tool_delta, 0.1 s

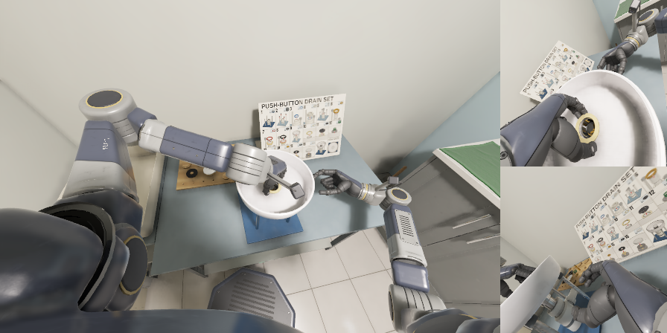R 248 515 321, -97 14 -20, -21 0 98, 44, tips 15 17 124, 24 76 125, 6 76 125, -10 40 66, -22 39 59. L 71 453 284, 0 100 0, -58 0 -81, 52, tips 15 -13 124, 24 -80 126, 6 -80 125, -10 -42 59, -21 -41 54. Base. Head 13 52. Camera 665, 0 79 62, 100 0 0

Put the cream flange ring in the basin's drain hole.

R500500500500500500501t500500500i500500500m500500500r500500500l500500500 L500500500500500500502t500502500i500499500m500498500r500500500l501500500
